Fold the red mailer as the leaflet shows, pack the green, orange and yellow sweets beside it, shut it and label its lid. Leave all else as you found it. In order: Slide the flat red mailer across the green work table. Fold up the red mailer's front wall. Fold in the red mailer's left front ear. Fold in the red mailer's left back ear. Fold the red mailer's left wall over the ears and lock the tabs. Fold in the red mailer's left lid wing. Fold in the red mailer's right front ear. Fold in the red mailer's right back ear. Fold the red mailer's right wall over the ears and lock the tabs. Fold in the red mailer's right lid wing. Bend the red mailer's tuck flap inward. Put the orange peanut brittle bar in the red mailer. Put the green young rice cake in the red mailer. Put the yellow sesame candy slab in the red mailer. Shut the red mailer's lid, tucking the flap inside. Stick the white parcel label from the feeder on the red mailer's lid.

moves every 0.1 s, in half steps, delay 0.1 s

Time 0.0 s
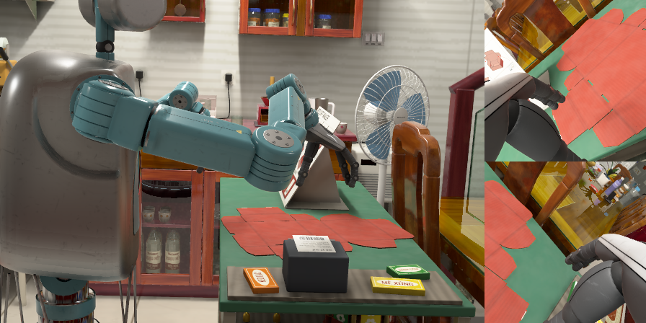C511 R549581623500600500597500523096t515488623i521606624m504606625e516556548 L488593707500600500403500477096t515512623i521394624m504394625e405581723

hold
B499503498
B496511495
B493521489
B489532484
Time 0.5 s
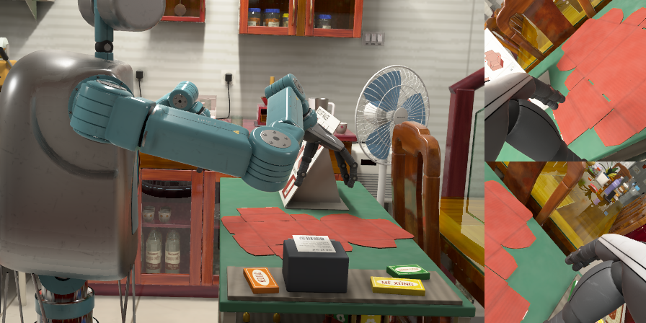C511 R548581624500600500598500522096t515488623i521606624m504606625e514556549 L488593708500600500402500478096t515512623i521394624m504394625e405581725

B486541480
B484549476
B483555472
B482559470
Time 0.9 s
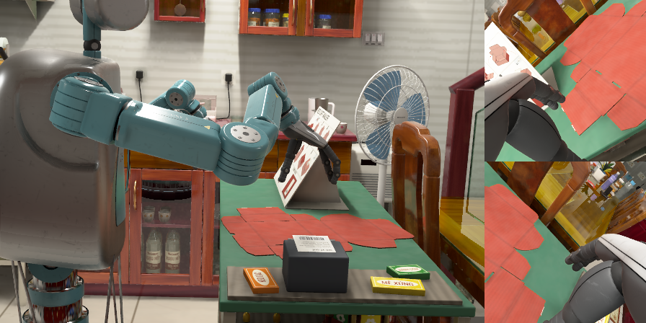C511 R537581634500600500599500514096t515488623i521606624m504606625e497556562 L484593723500600500401500486096t515512623i521394624m504394625e403581747

B481560470
B481560470
B482559470
B483555472
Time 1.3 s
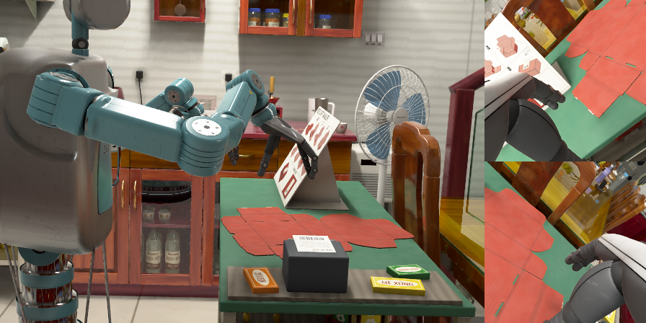C511 R526581647500600500600500504096t515488623i521606624m504606625e479556579 L482593740500600500400500495096t515512623i521394624m504394625e403581771

B484549475
B486542479
B489533483
B492523488
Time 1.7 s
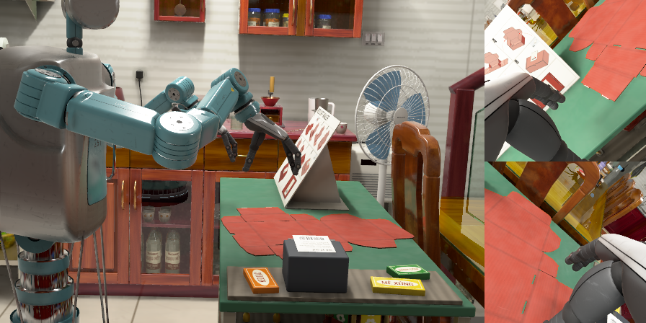C511 R519581655500600500600500498096t515488623i521606624m504606625e469556589 L481593751500600500400500502096t515512623i521394624m504394625e404581786

B496513493
hold
hold
hold
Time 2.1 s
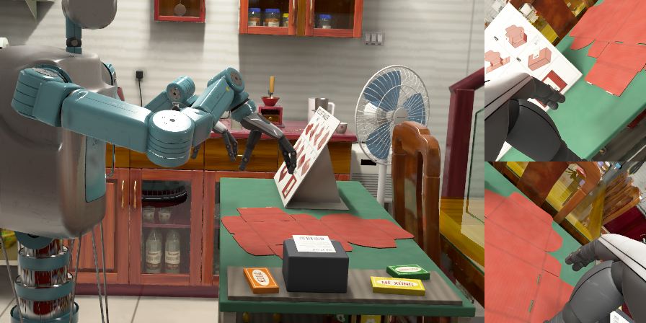C511 R518581658500600500600500496096t515488623i521606624m504606625e465556594 L481593754500600500400500504096t515512623i521394624m504394625e405581792

hold
hold
hold
hold
R515524513497488500500t500504501i500496501m500496500 L525516483503502500500t500496501i500504501m500504500
